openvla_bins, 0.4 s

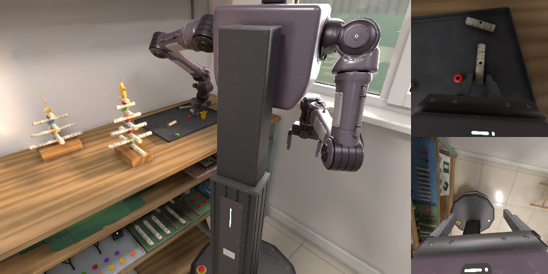R 426 57 1130, 1 89 46, 85 24 -48, 110. L -47 -143 1529, -22 57 79, 88 -23 42, 31. Base. Camera 611, -1 -88 -47

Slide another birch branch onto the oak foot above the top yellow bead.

128 128 128 128 128 128 255 128 130 129 128 128 128 71 128 128 128
